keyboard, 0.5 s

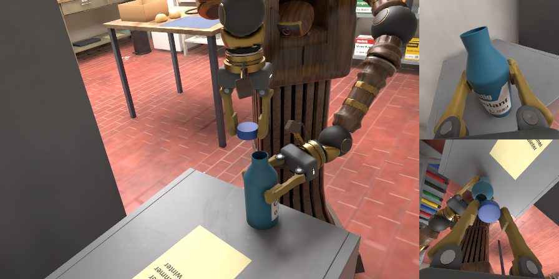R 39 303 547, -1 100 0, -93 -1 36, 39. L 57 438 542, -88 13 -46, -46 0 89, 67. Camera 536, -6 51 86, 99 11 0

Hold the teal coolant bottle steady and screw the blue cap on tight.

R> d7 f25 s1 q2 x9 L> x6
